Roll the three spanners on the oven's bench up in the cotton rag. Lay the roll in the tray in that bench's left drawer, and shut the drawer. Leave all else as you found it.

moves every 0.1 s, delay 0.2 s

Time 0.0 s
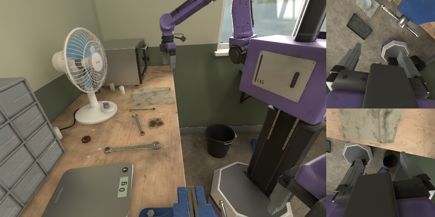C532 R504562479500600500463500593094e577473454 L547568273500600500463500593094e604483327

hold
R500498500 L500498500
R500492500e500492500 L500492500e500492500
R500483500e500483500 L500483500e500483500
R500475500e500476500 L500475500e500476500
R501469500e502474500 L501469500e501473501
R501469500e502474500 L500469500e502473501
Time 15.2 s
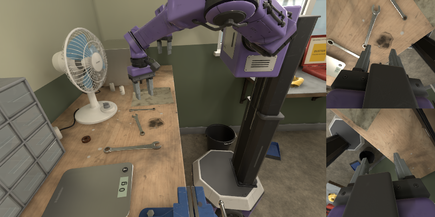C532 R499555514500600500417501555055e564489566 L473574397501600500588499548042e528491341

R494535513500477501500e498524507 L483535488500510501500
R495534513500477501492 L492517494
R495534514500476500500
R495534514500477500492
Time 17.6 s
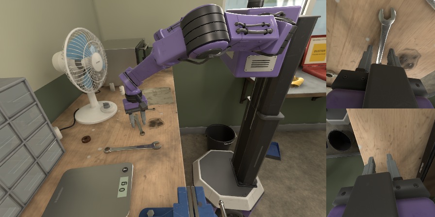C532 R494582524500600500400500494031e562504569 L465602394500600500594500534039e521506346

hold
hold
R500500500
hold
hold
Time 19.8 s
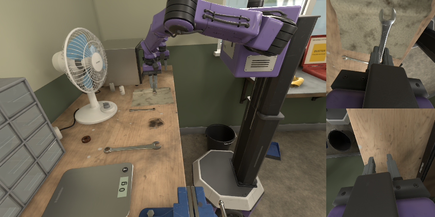C532 R494582524500600500400500494031e562504569 L483586460500600500600500508013e512498388

L503540515500502500500
L500527505
L500516500
L500508499
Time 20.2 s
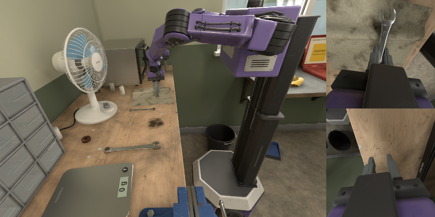C532 R494583524500600500400500494031e562504569 L485600468501600500600499505013e511507397

hold
hold
hold
hold
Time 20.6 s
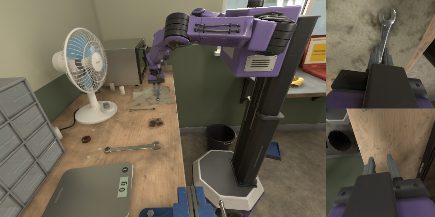C532 R494582524500600500400500494031e562504569 L485602468500600500600500505013e511509398

hold
L500500499
hold
L500500499
hold
hold
L500499500500500500516
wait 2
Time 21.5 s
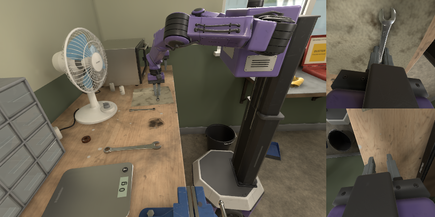C532 R494582524500600500400500494031e562504569 L485602467500600500600500505027e511508397

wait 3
L500491498
L500475497501500500504
L498460490501502500513e501476481
L496452478500505500500e502472471
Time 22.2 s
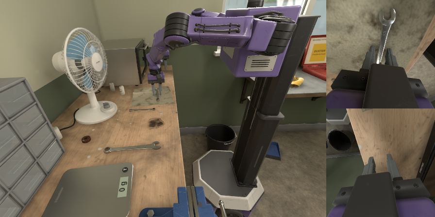C532 R494582524500600500400500494031e562504569 L485600467500600500600500505030e511506396

L493457467500510500500e502477463
L491469459499516500500e503484459
L489484453499520500500e503495456
L488494449499522500500e504502454
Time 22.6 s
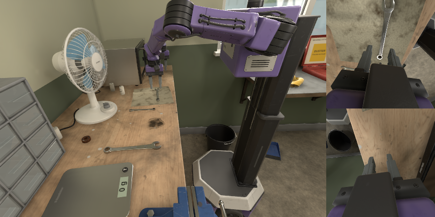C532 R495582524500600500400500494031e562504569 L483585459500600501600500497042e511498385

L487499445500522499500
L488500444500523499500
L487500443500523500500
L488500444499523500500e513509457
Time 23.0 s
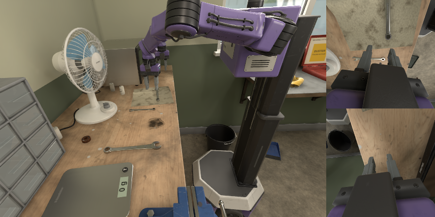C532 R494582524500600500400500494031e562504569 L478582441500600501596500471042e513499368

L487500444499522500500e514510460
L487500444499522500500e516511461
L487500444500522500500e517510464
L488500444500522500500e518511466
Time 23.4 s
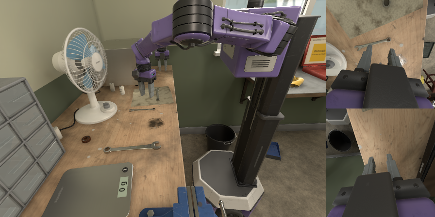C532 R494582524500600500400500494031e562504569 L473582419500600500582500443042e518502353

L488500444499523500500
L488500444499523500500
L487500444499523500500
L487500444500522500500
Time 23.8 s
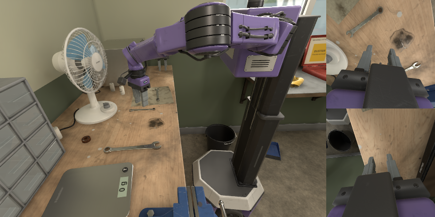C532 R494582524500600500400500494031e562504569 L468582400500600500563500423042e524505341

L487500444500522500500e517509480
L487500444500522500500e516511482
L488501444499523500500
L487500445499523500500
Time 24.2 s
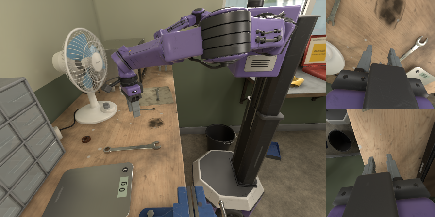C532 R494582524500600500400500494031e562504569 L463582382500600500543500410042e530508333

L488503448500521500500
L489507452500519501500
L492508463500515501500
L496506478
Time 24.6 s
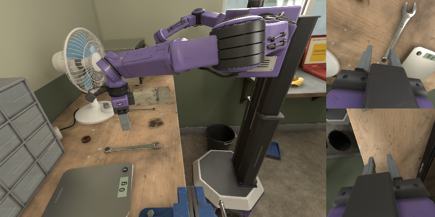C532 R494582524500600500400500494031e562504569 L459583363501600500517500402042e534511330

hold
hold
hold
hold
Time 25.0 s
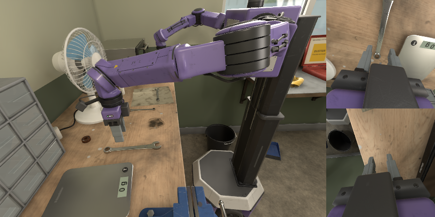C532 R494582524500600500400500494031e562504569 L457585356500600501507501400042e534512329

hold
L506514501
L513527503500500500503
L517537503e506513494
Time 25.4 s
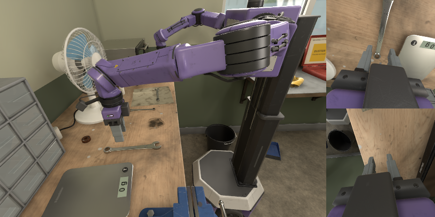C532 R494582524500600500400500494031e562504569 L457586356500600500507500400042e535512329

L517537503e506513496
L511530502500500500500e503511498
L506522501500500500503
L502514501500500500495
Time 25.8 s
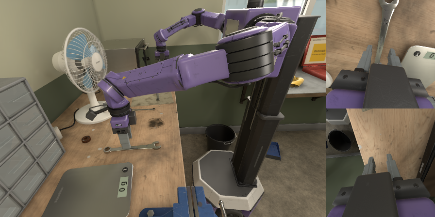C532 R494582524500600500400500494031e562504569 L462597357500600500507500400045e536516327

L501509500
L500505500
L500502500
hold
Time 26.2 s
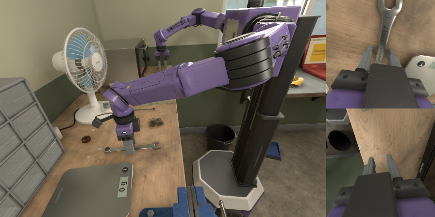C532 R494582524500600500400500494031e562504569 L463602357500600500507500400040e536517328

hold
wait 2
L500501500500500500460
hold
hold
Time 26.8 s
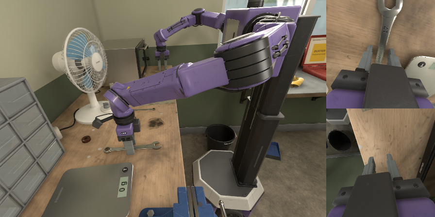C532 R494582524500600500400500494031e562504569 L463602357500600500507500400040e536517328

hold
hold
hold
L501490503500499500500
L502472509500497500500
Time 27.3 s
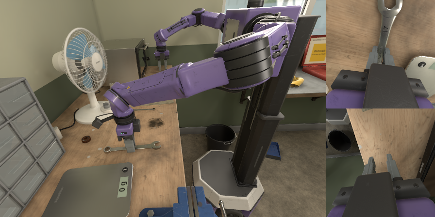C532 R495582524500600500400500494031e562504569 L463602357500600500507500400017e536517328

L503455520500494500500
L505449531500492500500
L507456540500488500500
L508469544500483499500e492489507
